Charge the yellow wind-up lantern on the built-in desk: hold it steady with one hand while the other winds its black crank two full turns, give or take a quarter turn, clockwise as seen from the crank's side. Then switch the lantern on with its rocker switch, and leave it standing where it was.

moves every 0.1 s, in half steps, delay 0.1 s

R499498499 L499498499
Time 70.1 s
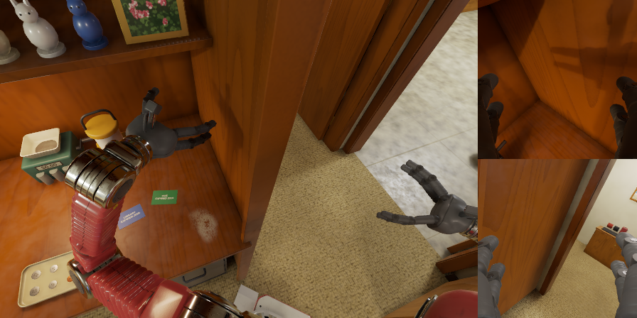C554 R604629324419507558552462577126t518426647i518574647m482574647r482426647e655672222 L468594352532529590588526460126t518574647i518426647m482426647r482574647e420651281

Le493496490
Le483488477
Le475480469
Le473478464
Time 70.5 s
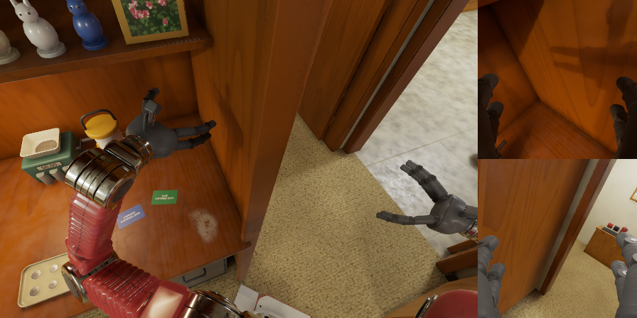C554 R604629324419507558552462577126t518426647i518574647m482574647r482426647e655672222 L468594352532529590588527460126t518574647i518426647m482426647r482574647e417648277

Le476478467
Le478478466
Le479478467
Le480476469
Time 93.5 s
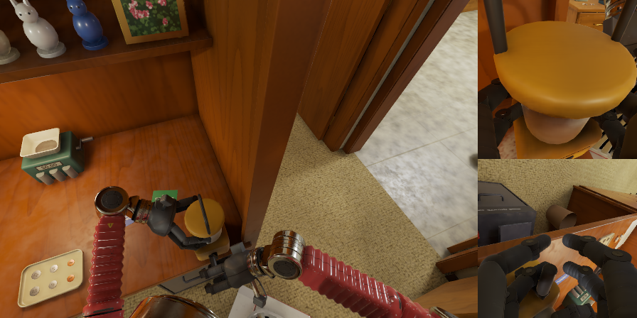C554 R488666280431572493441439447012t518486646i518514647m482514646r482485647e601629246 L481653308592539494498491400070t519545646i518459646m482455646r482543646e445635232

R550494518505500484500r500505499 Li501551479m501552482r501448482
R552496519507500485500
R548504517507500485500r500506498
R542514516506500487500
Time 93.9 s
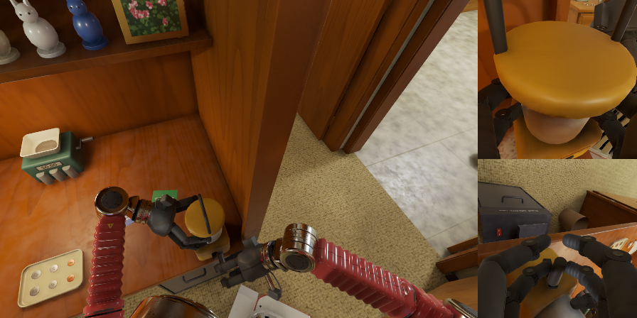C554 R498666284439579496436447444012t518486646i518514647m482517647r482486647e607627249 L481653309592539495498491400070t519545646i518459646m482455646r482543646e445635232

R533522512504500491500r500505498
R525528509502500494500m500496499
R514526504501500496500m500496499r500502499
R504520501r500497500
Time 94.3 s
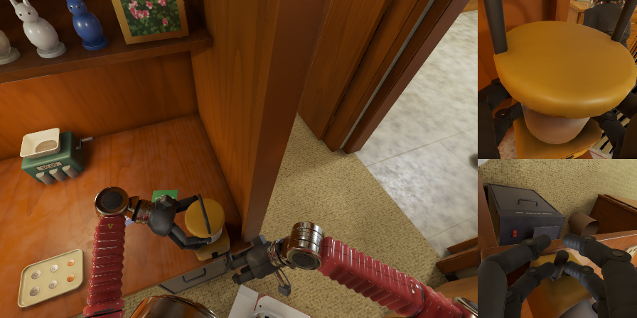C554 R504671286443582498433452443012t518486646i518514647m482514647r482490645e610626248 L481653308592539495498491400070t519545646i518459646m482455646r482543646e445635232

R498510499m500499500r500496501
hold
hold
hold
R509484494497502501500t500497500i500504500m500504500r500496500
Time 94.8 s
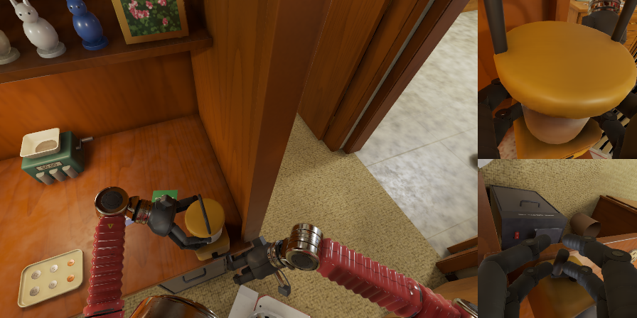C554 R504673286443582498433452443012t518486646i518514647m482513647r482487646e609627248 L481653308592539495498491400070t519545646i518459646m482455646r482543646e445635232

R519472489494506501500t500494500i500506500m500507500r500493500
R521470490488512504500i500506500m500506500r500494500 L498500499e489494498
R515476491480520509500 L498494499e481488497
R509480489474524511500 L497484501i501551479m501552482r501448482e476486496
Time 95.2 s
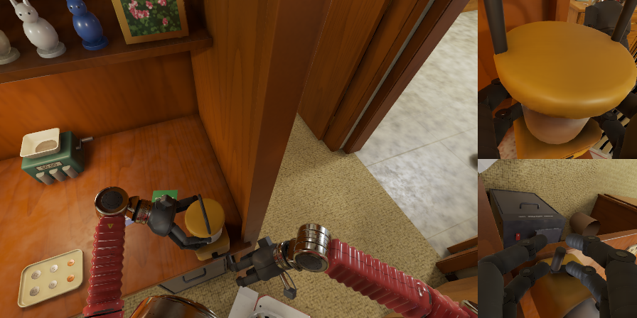C554 R507668284441581496431448451022t518480646i518519647m482519647r482481646e614627246 L481653308592539495498491400070t518545646i518459646m482455646r482543646e443634231

R509480489472526510500 L496478499i501551478m501552482r501448482e472484499
R508480488472526510500 L482480502i501551478m501552481r501448482e466478502
R505482492474524511500 L463488505i501551479m501552482r501448482e466476504
R501486491474524511500 L458492506500490500500i501550479m501552481r501448482e473478490
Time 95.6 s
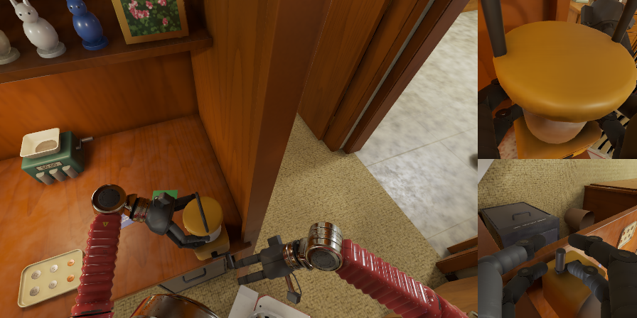C554 R509664282434575492428435476024t518480646i518520647m482520647r482480646e616630241 L479651309592539494498490400070t518545646i518459646m482455646r482543646e437630232

R501486491474526511500 L465494503500478500500e489488469
R499486490474526511500 L477494499500472500500e508498455
R499488490475524510500 L485494497500468500500e523504450
R495490492472524510500 L489496498500466500500e529506448
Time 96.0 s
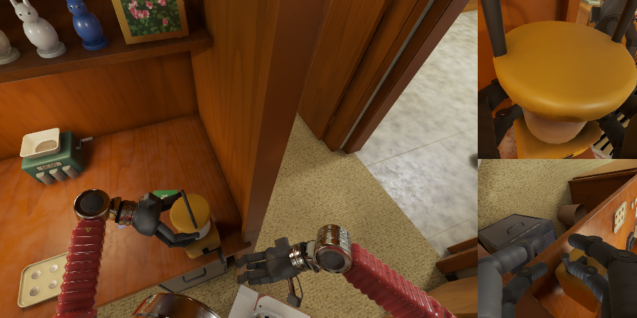C554 R509662280427568491432427502024t518480646i518520647m482520647r482480646e616634235 L472650310592539508513490401070t518545646i518459646m482455646r482543646e437629224

R495490492472526510500 L491498499500466500500
R494492494475526510500 L492496497501468498500
R492492495475524510500 L492494497501468498500
R490496493474526511500 L493496496498468499500
